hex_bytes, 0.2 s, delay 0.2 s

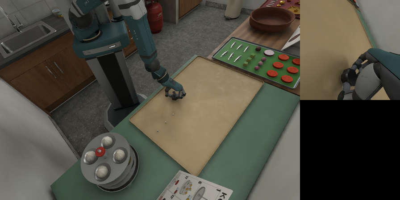R 41 692 523, -6 98 -20, 95 0 -30, 18, tips 17 23 107, 17 68 108, 6 43 69. Camera 705, -11 79 60, 99 14 0

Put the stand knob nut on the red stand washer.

793800634800800800F818008008008008008008008007E9
